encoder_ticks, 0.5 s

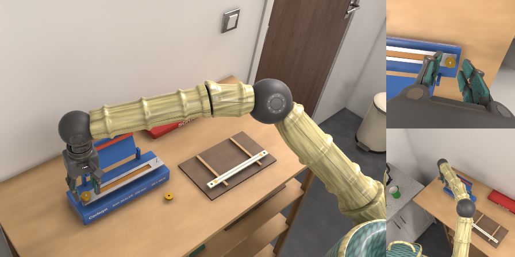R joints 129 -5 50 62 -35 -79 73, 829 186 130, 1 0 -100, 45 89 0, 46. Torso joints 462. Base. Camera 249 663 1054, 35 -64 -68, -83 -55 9
3520,1988,2615,2752,1653,1146,2882,46,462,0,0,2048

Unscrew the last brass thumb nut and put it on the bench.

3531,1978,2585,2757,1683,1163,2997,42,462,0,0,2048
